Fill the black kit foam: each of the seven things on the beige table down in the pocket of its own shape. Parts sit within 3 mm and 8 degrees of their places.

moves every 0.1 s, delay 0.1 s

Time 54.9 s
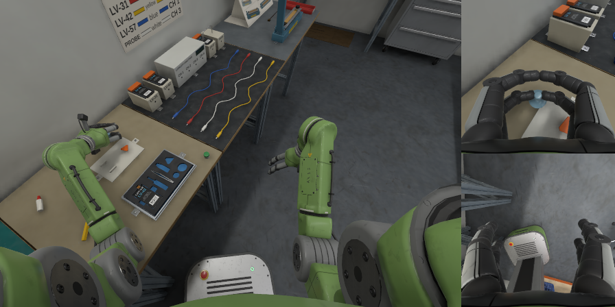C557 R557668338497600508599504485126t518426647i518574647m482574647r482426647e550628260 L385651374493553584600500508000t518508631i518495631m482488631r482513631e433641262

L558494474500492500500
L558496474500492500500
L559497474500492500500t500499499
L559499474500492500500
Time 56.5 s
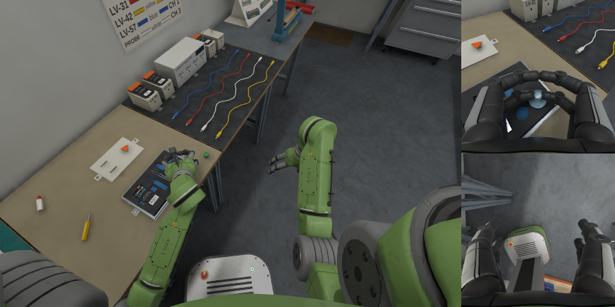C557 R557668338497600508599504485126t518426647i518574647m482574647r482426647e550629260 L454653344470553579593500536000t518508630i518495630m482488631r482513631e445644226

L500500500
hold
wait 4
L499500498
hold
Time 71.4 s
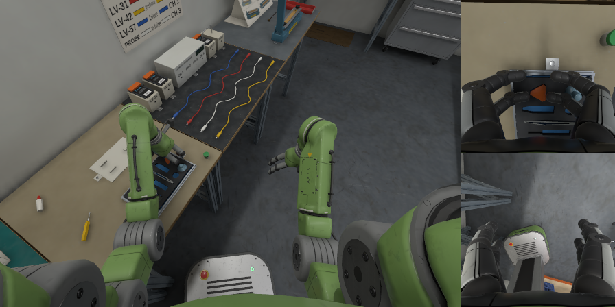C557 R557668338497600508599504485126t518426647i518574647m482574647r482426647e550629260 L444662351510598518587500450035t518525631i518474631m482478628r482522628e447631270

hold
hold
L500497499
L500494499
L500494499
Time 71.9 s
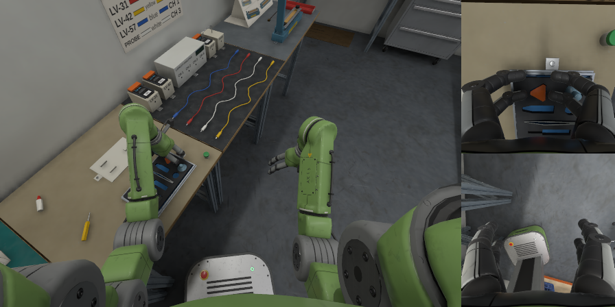C557 R557668338497600508599504485126t518426647i518574647m482574647r482426647e550629260 L444661351510598518587500450035t518525631i518474631m482475631r482525631e447631270

L500496499
L500498499
hold
hold
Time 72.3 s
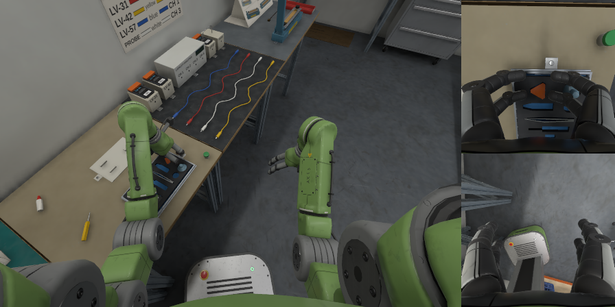C557 R557668338497600508599504485126t518426647i518574647m482574647r482426647e550629260 L444660351510598518587500450035t518525631i518474631m482475631r482525631e447630270

L498498496t500494500i500505500m500505500r500495500
L497498493
L496499491i500505500m500505500r500495500
L496499491t500498500i500505500m500505500r500495500
L497499493t500499500i500505500m500505500r500495500
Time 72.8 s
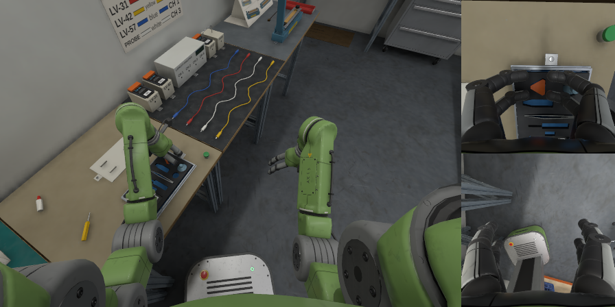C557 R557668338497600508599504485126t518426647i518574647m482574647r482426647e550629260 L443659349510598518587500450025t518520631i518479631m482479631r482521631e446630269

L498499495t500498500i500505500m500505500r500495500
L499500496t500497500i500505500m500505500r500495500
Lt500497500i500505500m500505500r500495500
Lt500496500i500505500m500505500r500495500
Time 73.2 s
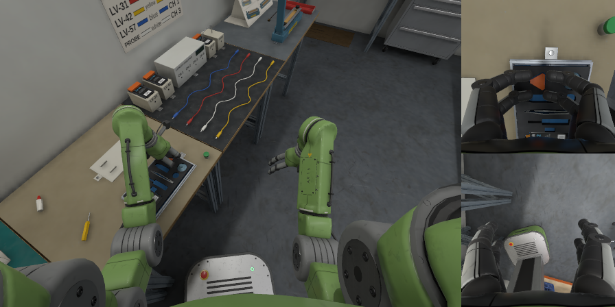C557 R557668338497600508599504485126t518426647i518574647m482574647r482426647e550629260 L442659347510598518587500450018t518518631i518484631m482484631r482516631e446631267

L499500499t500496500i500505500m500505500r500495500
L499502499t500496500i500505500m500505500r500495500
L500504499t500496500i500505500m500505500r500495500
L500505499t500496500i500505500m500505500r500495500
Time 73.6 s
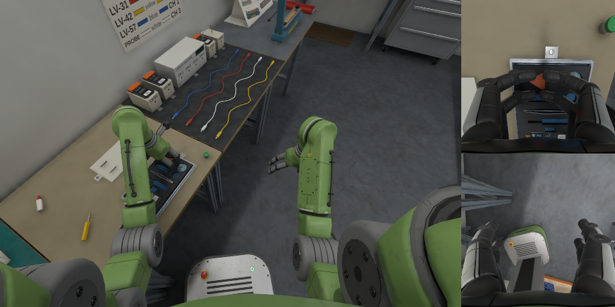C557 R557668338497600508599504485126t518426647i518574647m482574647r482426647e550629260 L442660347510598518587500450006t518513631i518490631m482491631r482509631e446631267

L500504499t500496500i500504500m500504500
Lt500495500i500503500
Lt500495500
L502500500t500499499i500503499m500504498r500496498
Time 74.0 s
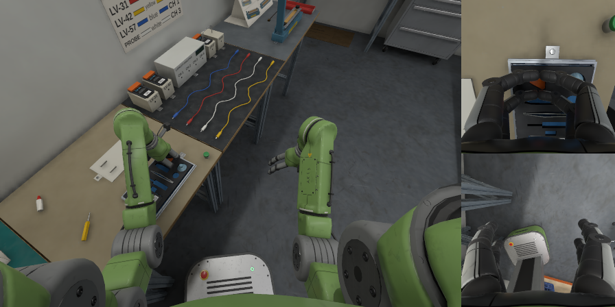C557 R557668338497600508599504485126t518426647i518574647m482574647r482426647e550629260 L442662347510598518587500450000t518508631i518494631m482493632r482507632e446632266

L503500500t500498498i500505497m500506497r500494497
L503499501
L503499501
hold
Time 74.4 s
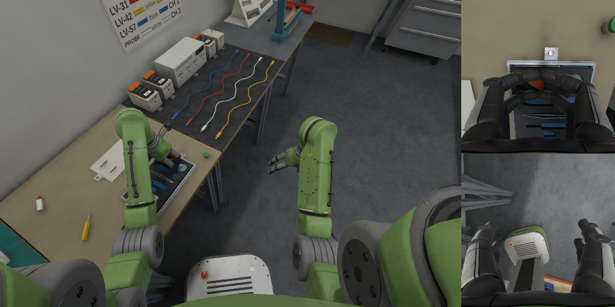C557 R557668338497600508599504485126t518426647i518574647m482574647r482426647e550629260 L443662347510598518587500450000t518507631i518495631m482494632r482506632e447632266

L502500500m500505497r500495497
Lm500504497
L501499499r500496497
L499497498t500498498
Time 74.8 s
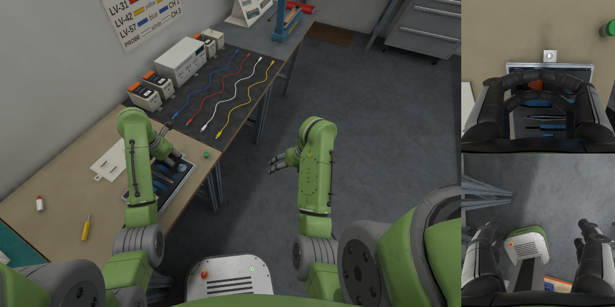C557 R557668338497600508599504485126t518426647i518574647m482574647r482426647e550629260 L444662348510598518587500450000t518507631i518495631m482494632r482506632e447631267

L498494498
L498494498i500503498
L498496498t500499499m500503498
Lr500497498
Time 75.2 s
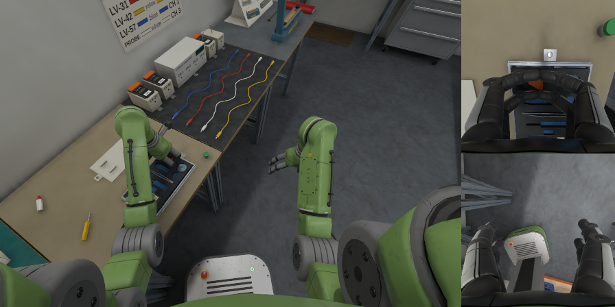C557 R557668338497600508599504485126t518426647i518574647m482574647r482426647e550629260 L443660347510598518587500450000t518508630i518495631m482494631r482506631e447631267

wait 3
Lm500503498
hold
hold
L500492499t500501501i500499500m500499500r500501500
L501484499501500499500t500511505i500486506m500486506r500514506
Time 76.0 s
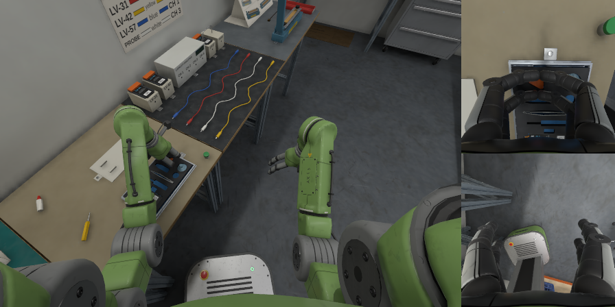C557 R557668338497600508599504485126t518426647i518574647m482574647r482426647e550629260 L443660347510598518587500450000t518508631i518495631m482494631r482506631e447631267

L506475500504497497500t500523508i500471509m500471509r500530509
L514469501508493496500t500528507i500467508m500468508r500532508
L528470503516487493500i500477504
L541476505523482491500m500489501
